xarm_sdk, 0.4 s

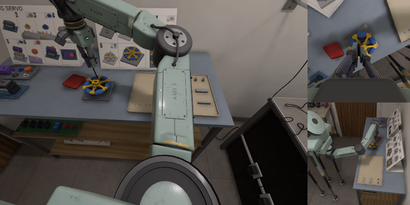R 650 382 145, 0 0 -100, -47 -88 0, 4. Base. Camera 230 16 488, 60 13 -79, 21 -98 0
arm.set_servo_cartesian([649.7, 382.0, 145.1, -179.9, -0.1, -27.8])
arm.set_gripper_position(26)
base.move(0.0, 0.0, 0.0)

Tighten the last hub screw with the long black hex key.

arm.set_servo_cartesian([649.2, 386.9, 144.8, -180.1, 0.0, 27.9])
arm.set_gripper_position(0)
base.move(0.0, 0.1, 0.0)
